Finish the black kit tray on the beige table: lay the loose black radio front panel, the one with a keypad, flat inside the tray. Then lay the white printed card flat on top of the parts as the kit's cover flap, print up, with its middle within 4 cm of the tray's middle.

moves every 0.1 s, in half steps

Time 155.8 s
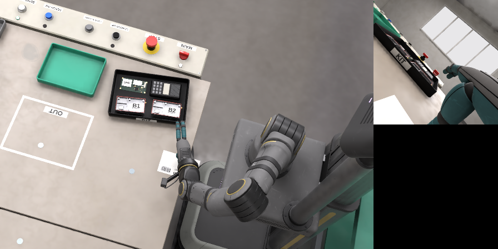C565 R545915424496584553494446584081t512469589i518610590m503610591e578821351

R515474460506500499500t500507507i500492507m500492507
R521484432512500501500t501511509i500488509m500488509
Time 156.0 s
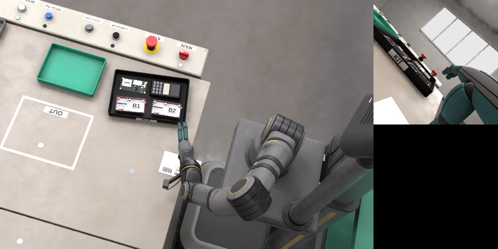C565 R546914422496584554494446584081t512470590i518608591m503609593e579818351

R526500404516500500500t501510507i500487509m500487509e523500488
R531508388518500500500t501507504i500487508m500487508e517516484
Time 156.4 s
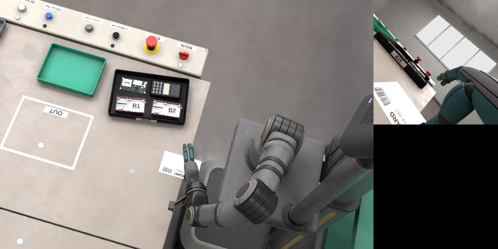C565 R551913405495578562494438578081t513482599i518591603m504591604e583819349

R525510414512502501500t500505503i500489502m500488501e502522490
R517508439509502500500t500507504i500491501m500488501e496520493
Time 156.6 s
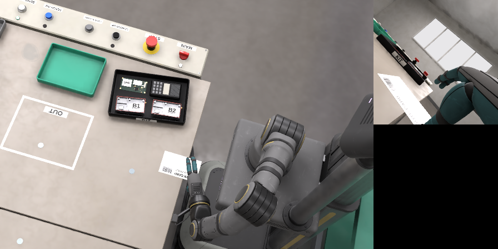C565 R553914398495576564494435576081t513484600i518584605m504585605e583821348

R511504465t500507503i500489500m500487500e495512498
R505502484t500511503i500488500m500488500e494506501
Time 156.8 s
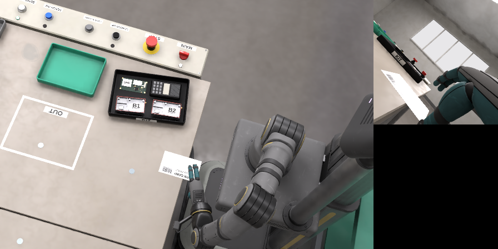C565 R555914394495575566495434575078t513487602i518578605m504577606e583822348

Rt500512502i500489500m500488500
Rt500510501i500489500m500490500
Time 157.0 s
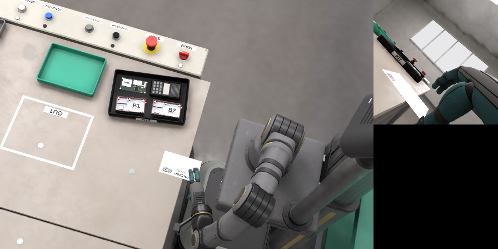C565 R555914392496574567495433574059t513496605i518569605m504568605e582822348

Rt500511500i500495500m500495500
Rt500509500i500495500m500497500
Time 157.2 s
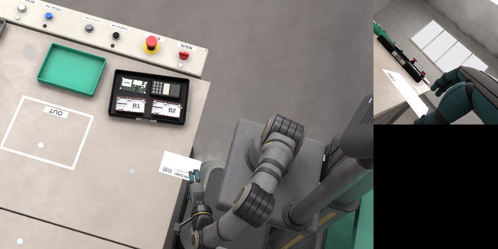C565 R555915392496574567495433574048t513502605i518563605m504562605e582822348

Rt500509499
Rt500509500
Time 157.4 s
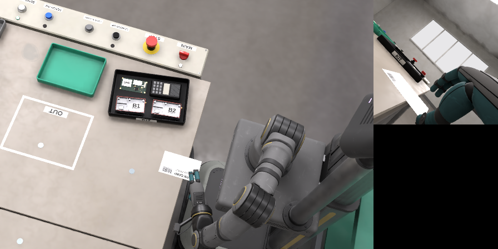C565 R555915392496574567495433574041t513508605i518561605m504562605e582822348

Rt500510500m500499500
Rt500507499i500494499m500496499
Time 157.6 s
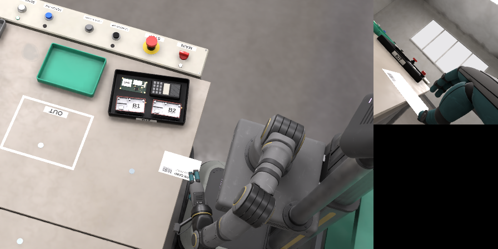C565 R555915392496574567495433574036t513512605i518561605m504561605e582822348

Rt500501500i499500500m500499500
R498506501500504500500t500503500i500499500
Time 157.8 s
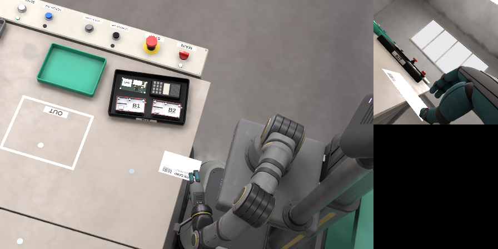C565 R555915392496574567495433574030t513516605i518559605m504559605e582822348

R496518502500510500500t500501500i500503500m500502500e478518505
R495532503500516500500e461532512
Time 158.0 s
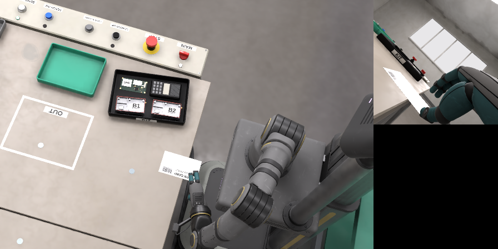C565 R555916392497574567496433574029t513518605i518559605m504560605e581823348

R493542504500524500500e445542520
R494542510500524500500e440542528
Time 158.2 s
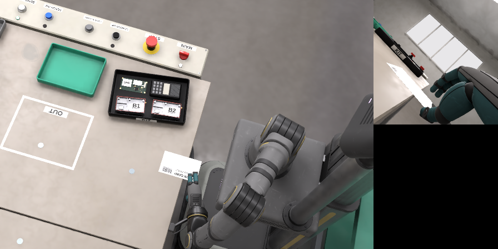C565 R555919392501574567500433574030t513518604i518561605m504561605e577826349

R497534520500520500500e449532527
R500522530498512501500
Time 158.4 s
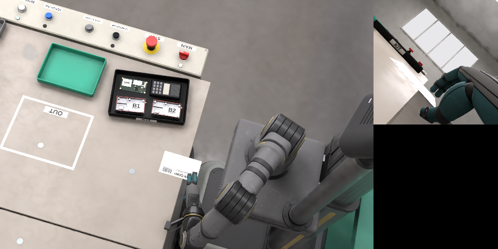C565 R554922393505574567505433574030t513518604i518561605m504561605e572830352

R503510535
R504504529
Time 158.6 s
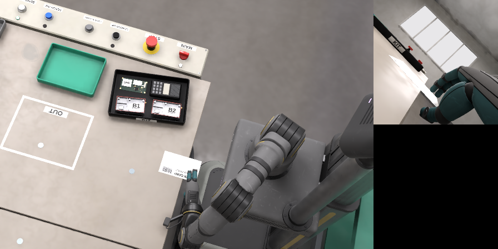C565 R555923396506574567507433574030t513518604i518561605m504561605e570830353

hold
R500500509
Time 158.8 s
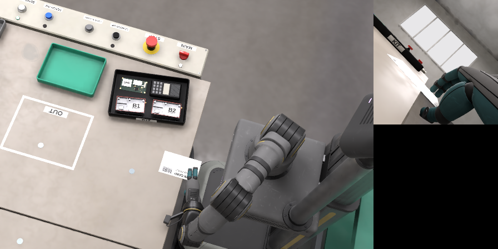C565 R555924398507574566507433574030t513518604i518561605m504561605e570830353

hold
Rt500505500i500496500m500495500
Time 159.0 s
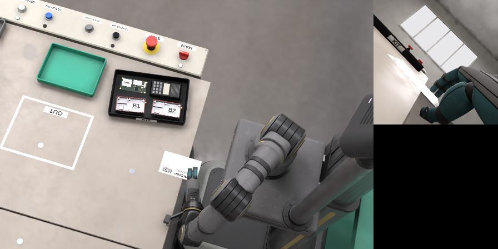C565 R555924398507574566507433574030t513518604i518561605m504561605e570830353

hold
Rt499505500i500496500m500495500
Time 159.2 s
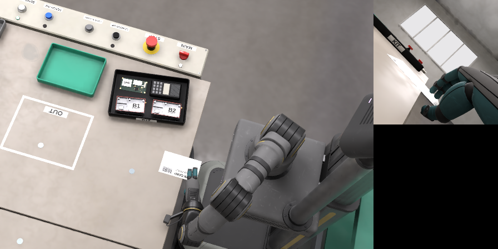C565 R555924398507574566507433574024t513521604i518558605m504557605e570830354

Rt499504500i500496500m500495500
Rt500504500i500496500m500495500
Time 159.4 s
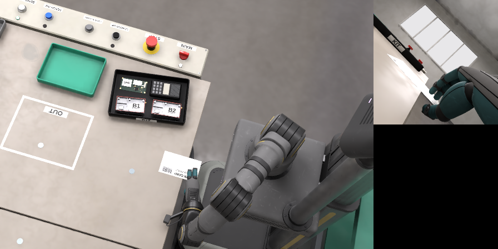C565 R555924398507574566507433574018t513524604i518555605m504554605e570830354

Rt500504500i500496500m500495500
Rt500504500i500496500m500495500
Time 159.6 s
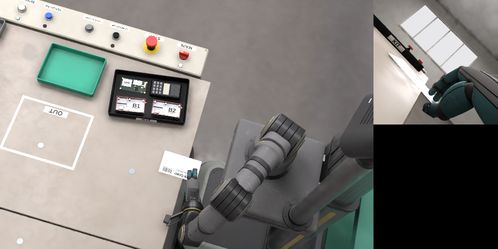C565 R555924398507574566507433574013t513526604i518553605m504551605e570830354

Rt500504500i500496500m500495500
Rt500504500i500495500m500495500
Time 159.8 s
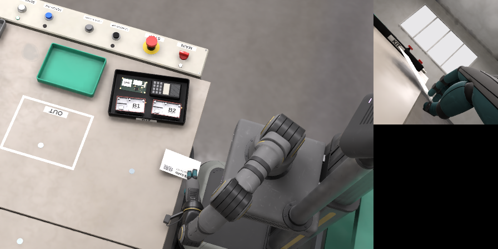C565 R555924398507574566507433574010t513528605i518551605m504549605e570830354

Rt500501500i500499500m500499500
Rt500505498i500497499m500499499
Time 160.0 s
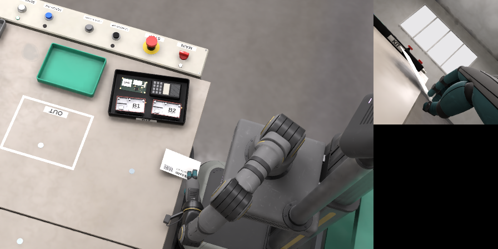C565 R555924398507574566507433574009t513527605i518551606m504548606e570830353

Rt501510496i500495497m500498498
Rt501513496i499492497m500497498
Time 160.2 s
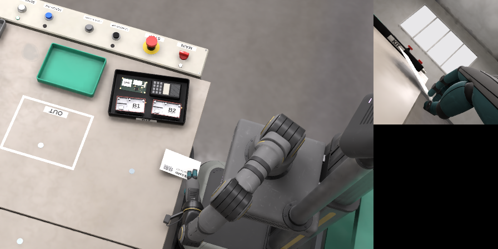C565 R555924398507574567507433574008t513529604i518551605m504548605e570830353

Rt501511496m500496498
hold
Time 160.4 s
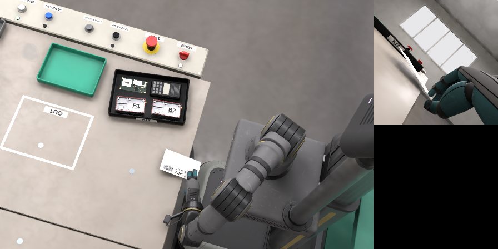C565 R555923398507574567508433574006t513530604i517550605m503548605e570830353

hold
R500478509
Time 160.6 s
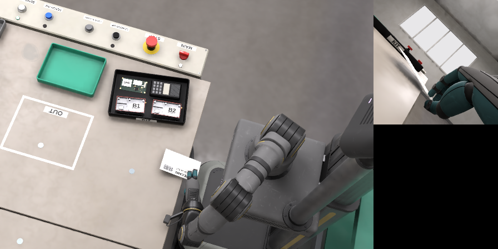C565 R555923398506574567507433574006t513531603i517550605m503548605e570830353

R501454515
R502428529
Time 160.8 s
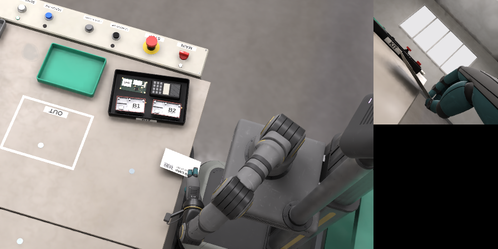C565 R555921399506574567507433574001t514533603i517548604m503547604e570827354

R504412537t500506498i500495498
R505396538e526404532
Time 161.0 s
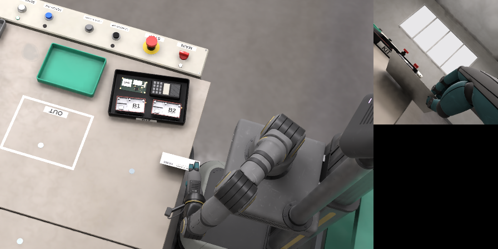C565 R555912402506575566507434574000t514536602i517546604m503545604e571821356

R501388540e533400537
R491396555502498499500
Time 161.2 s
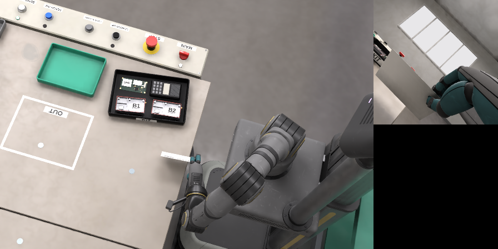C565 R555903405506575566507434575000t514536602i517546604m503545604e574812359

R476416578502496499500m500498499
R461446605502494499500
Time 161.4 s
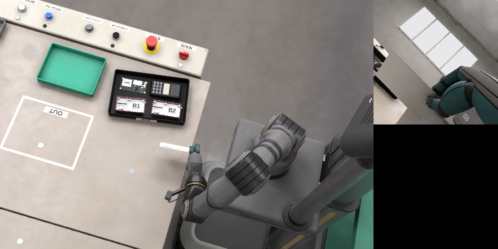C565 R553896411506575566506434574000t514536602i517546604m503545604e576805363

R451472621502492499500
R449490629500490500500
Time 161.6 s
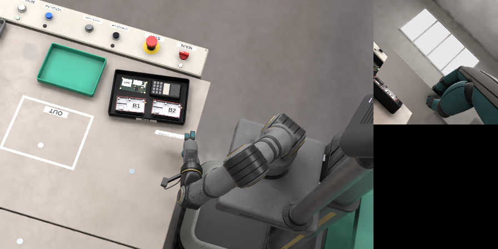C565 R549894421505575566505433574000t514536602i517546604m503545604e574803367

R447498635500488500500
R447500635500488500500e463518524
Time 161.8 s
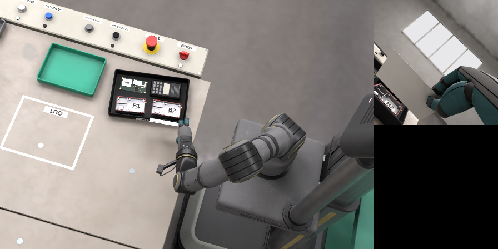C565 R544894432503575566502433575000t514536602i517546604m503545604e571803370

R445500636500488500500
R445500636501488502500
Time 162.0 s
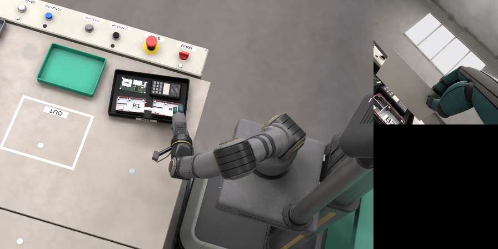C565 R540894443501575566500434575000t514536602i517546604m503545604e568804372

R446502633501488502500
R451514626501488502500
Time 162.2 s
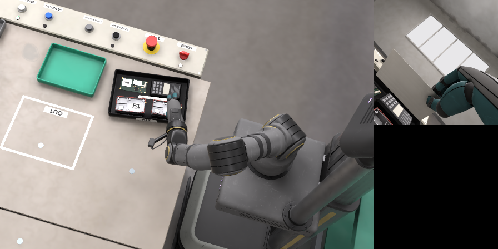C565 R535894454499574567498433574000t514536602i517546604m503545604e564807374

R455530608500488500500
R470554568
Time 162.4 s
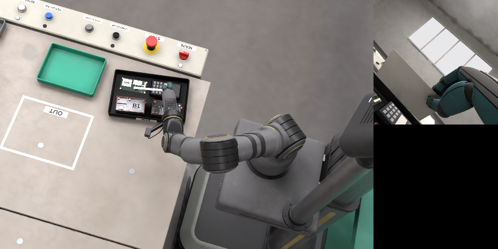C565 R532897462497574567496433574000t514536602i517546604m503545604e560811377

R484574525
R496578488
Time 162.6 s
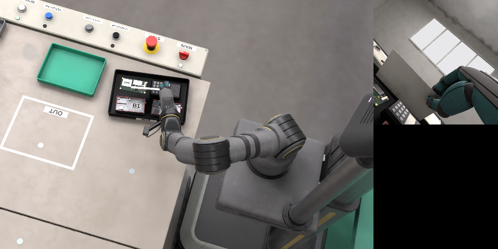C565 R530903464496574567495433574000t514536602i517546604m503545604e556817378

R502572470
R502562470
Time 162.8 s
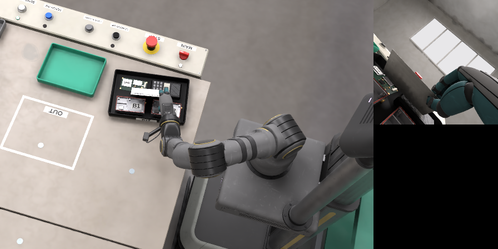C565 R530908461496574567495433574000t514536602i517546604m503545604e554822378

R500552475t500503500
R501534486
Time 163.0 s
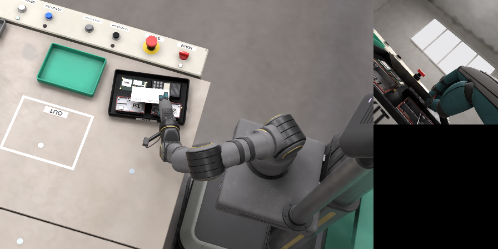C565 R531913459496574567495433574000t513534603i517546604m503546604e553825377

Rt500505498e500516491
Rt500507497m500497499
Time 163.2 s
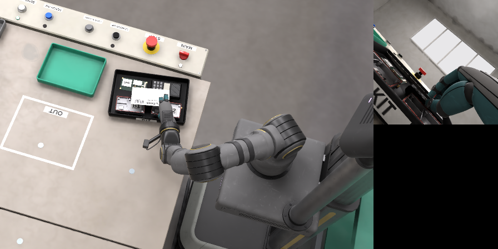C565 R531914459496574567495433574000t513533603i517546604m503546604e553827377

hold
hold
hold
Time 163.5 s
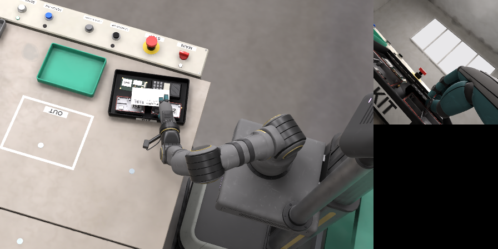C565 R531914459496574567495433574000t513533603i517546603m503547604e553827376

Rt500504499i500499500m500498500
Rt501500500i500499500m500499500
Rt500499500i500501500m500501500
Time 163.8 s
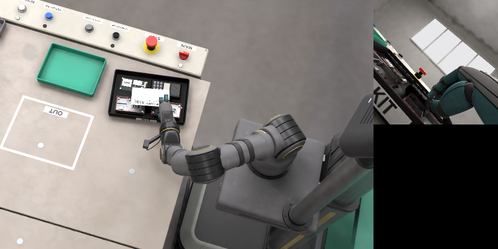C565 R531914459496574567495433574001t513533603i517546604m503547604e553827376

Rt500498500i500502500m500502500
hold
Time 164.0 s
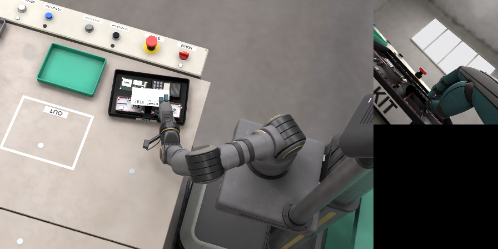C565 R531914459496574567495433574003t513531603i517547604m503547604e553827376

Rm500502500
Ri500501500
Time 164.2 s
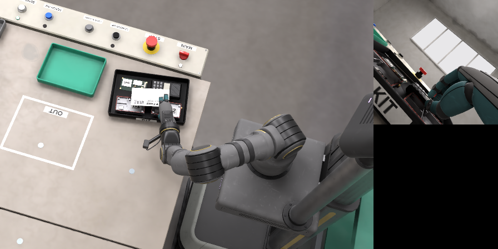C565 R531914459496574567495433574005t513531603i517548604m503549604e553827376

hold
R501498497496500500500t500497500i500503500m500504500
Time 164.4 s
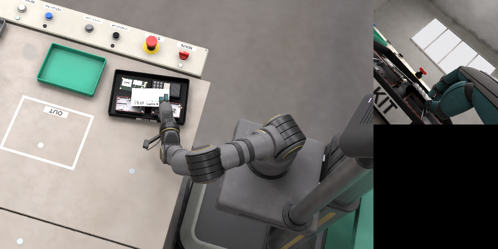C565 R531914459496574567495433574006t513531603i517549604m503549604e553827376

R501494488491500500500t500495501i500504501m500504501
R500490479484500500500t500492501i500507501m500507501
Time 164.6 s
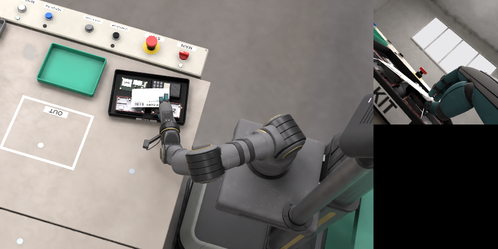C565 R531914458496576565495435575010t513528604i517551604m503552604e553826376

R501482472481500499500t500492501i500507501m500506501
R500462470481500499500t500494500i501506500m500505500
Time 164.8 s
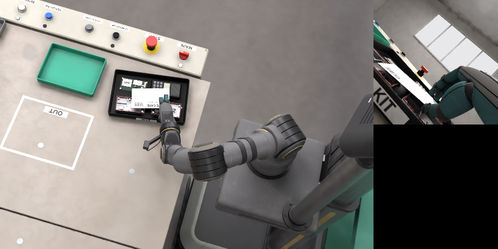C565 R531913456496579561495439579019t513524604i517555605m503556605e555822376

R502432474t500491500i501508500m500508500
R501410481t500496500i500504500m500504500
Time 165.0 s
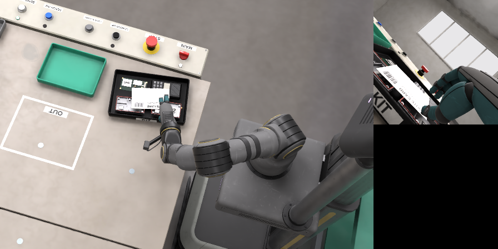C565 R531908453496582558494442581027t513520604i518559605m503559605e557815377

R503400485t500492500i500508500m501507500
R502408487t500496500i500504500m501503500
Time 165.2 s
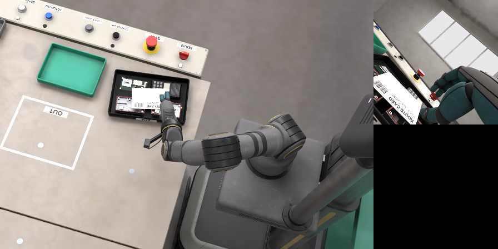C565 R531900451496582557494443582034t513517604i518562605m503563605e562807378

R502426490t500491500i500508500m500508500
R500452496
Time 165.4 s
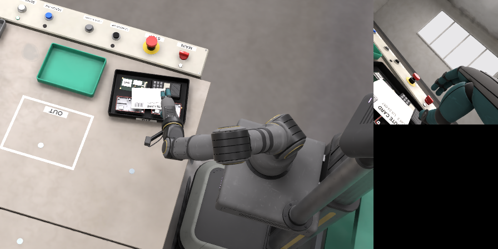C565 R531893450496582557494443582041t513513604i518566605m504566605e567801380

R499474498
Rt500498500
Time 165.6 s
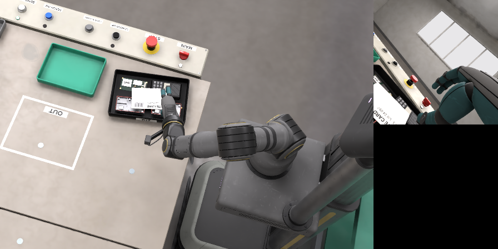C565 R531891450496582557494443582048t513509604i518570605m503570605e569798381

hold
hold
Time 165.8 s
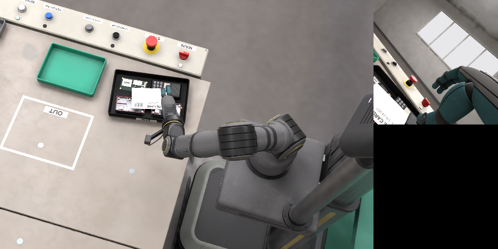C565 R531890450496582557494443582050t513508604i518570605m503571605e569798381

hold
hold
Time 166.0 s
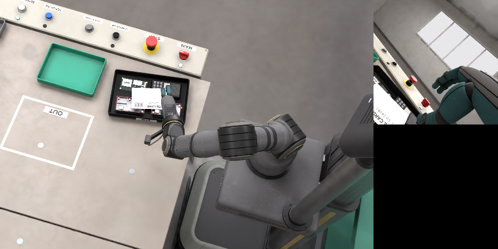C565 R531890450496582557494443582050t513508604i518570605m503571605e569798381

hold
hold
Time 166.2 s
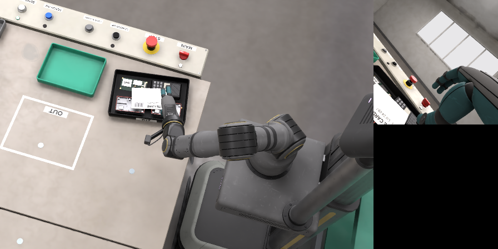C565 R531890450496582557494443582050t513508604i518570605m503571605e569798381

R501500502
hold
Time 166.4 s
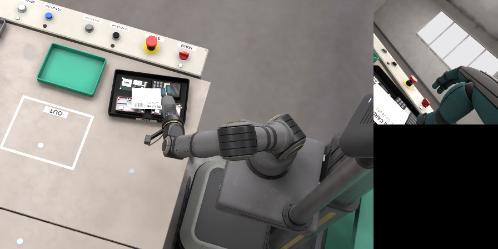C565 R531890450496582557494443582050t513508604i518570605m503571605e569798381

done
